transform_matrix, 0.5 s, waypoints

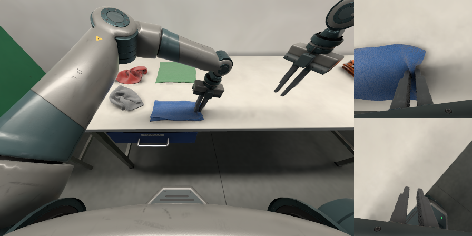R 531 -450 960, 0 0 -100, -87 -50 0, 18. L 554 -113 816, 1 19 -98, 0 -98 -19, 12. Base. Head 0 52. Camera 129 -3 1290, 61 0 -79, 0 -100 0
right matrix: 0.501 -0.866 -0.002 0.531 -0.866 -0.501 -0.002 -0.450 0.001 0.002 -1.000 0.960; gripper: 0.018
left matrix: 1.000 0.005 0.007 0.554 0.003 -0.983 0.185 -0.113 0.008 -0.185 -0.983 0.816; gripper: 0.012
base: 0.000 0.000 0.000
head: 0.000 0.907

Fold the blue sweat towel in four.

right matrix: 0.501 -0.866 -0.002 0.530 -0.866 -0.501 -0.002 -0.450 0.000 0.003 -1.000 0.960
left matrix: 1.000 0.002 -0.001 0.554 0.002 -0.978 0.207 -0.108 -0.001 -0.207 -0.978 0.811; gripper: 0.005
head: -0.012 0.900
